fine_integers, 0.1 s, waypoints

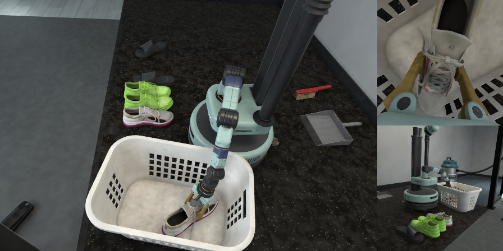R 231 389 98, 29 20 -94, 53 -85 -2, 61. Camera 375 775 1078, -13 -65 -75, -99 10 9
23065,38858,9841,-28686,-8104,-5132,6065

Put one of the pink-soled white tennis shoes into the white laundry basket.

22578,38904,8494,-28629,-7445,-5144,5157
